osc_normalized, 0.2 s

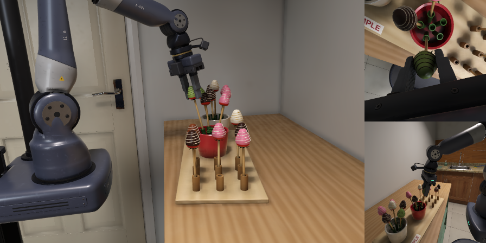R 449 120 213, 22 -2 -97, 55 -82 14, 32. Base. Camera 283 -774 371, 13 96 -26, 99 -15 -5

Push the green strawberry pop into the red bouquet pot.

[0.033, -0.003, -0.132, 0.000, 0.000, 0.000, 0.45, 0.000, 0.000, 0.000]
